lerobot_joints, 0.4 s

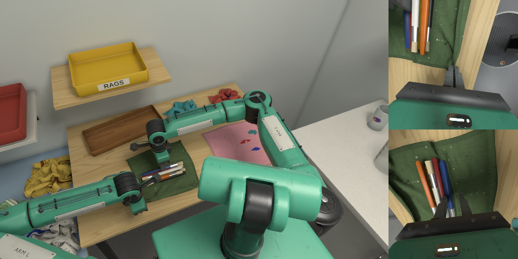R joints 92 13 -98 95 90 -82 -7, 541 41 30, 1 0 -100, 100 -1 1, 30. L joints 93 52 -104 139 72 -73 -2, 406 161 24, 17 -14 -98, -99 1 -17, 3. Torso joints 620. Base. Camera -68 157 921, 61 -27 -74, -39 -92 1
{"right_j1.pos": 91.8, "right_j2.pos": 13.0, "right_j3.pos": -98.0, "right_j4.pos": 95.3, "right_j5.pos": 90.3, "right_j6.pos": -82.0, "right_j7.pos": -7.5, "right_grip.pos": 27, "left_j1.pos": 92.7, "left_j2.pos": 52.0, "left_j3.pos": -103.6, "left_j4.pos": 139.1, "left_j5.pos": 72.5, "left_j6.pos": -73.0, "left_j7.pos": -1.6, "left_grip.pos": 2, "t1.pos": 620.0, "forward.pos": 0.0, "left.pos": 0.0, "turn_left.pos": 0.0}

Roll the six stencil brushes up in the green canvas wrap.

{"right_j1.pos": 91.1, "right_j2.pos": 12.8, "right_j3.pos": -98.2, "right_j4.pos": 94.1, "right_j5.pos": 89.8, "right_j6.pos": -81.7, "right_j7.pos": -8.4, "right_grip.pos": 27, "left_j1.pos": 92.7, "left_j2.pos": 52.0, "left_j3.pos": -103.6, "left_j4.pos": 139.1, "left_j5.pos": 72.5, "left_j6.pos": -73.0, "left_j7.pos": -1.6, "left_grip.pos": 3, "t1.pos": 619.8, "forward.pos": 0.0, "left.pos": 0.0, "turn_left.pos": 0.0}
